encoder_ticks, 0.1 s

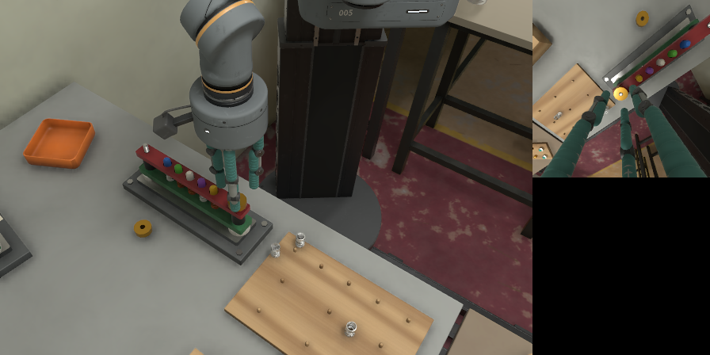R joints 5 36 33 119 -8 33 164, 464 -225 137, 0 0 -100, -56 -83 0, 45. Torso joints 841. Base. Camera 940 -192 737, -64 2 -77, 3 100 0
2102,2458,2418,3403,1958,2422,3919,45,841,0,0,2048

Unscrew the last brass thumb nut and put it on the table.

2095,2468,2435,3399,1962,2407,3958,45,841,0,0,2048
